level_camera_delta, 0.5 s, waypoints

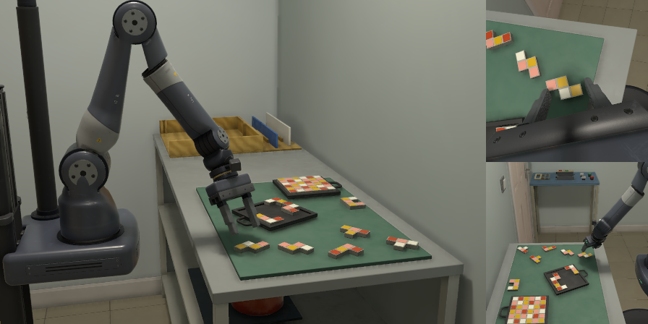R 1 516 1291, 36 85 -39, -73 0 -68, 61. Base. Camera 588, 0 27 96, 100 1 0

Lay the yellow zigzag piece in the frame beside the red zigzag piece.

R499542501500501501500 B500500500
